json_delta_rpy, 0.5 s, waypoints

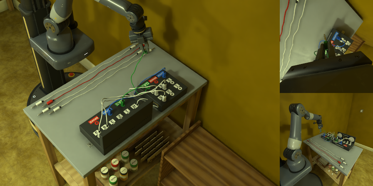R 560 199 982, 22 15 -96, 66 70 26, 13. Base. Camera 1470 -730 2144, -47 46 -75, 68 73 2

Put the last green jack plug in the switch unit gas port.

{"arm": {"position": {"x": 72.7, "y": -56.3, "z": -6.1}, "rotation": {"roll": -24.7, "pitch": -13.5, "yaw": 20.3}, "grip": 0.00}, "base": {"forward": -0.1, "left": -0.1, "turn_left": 0.0}}
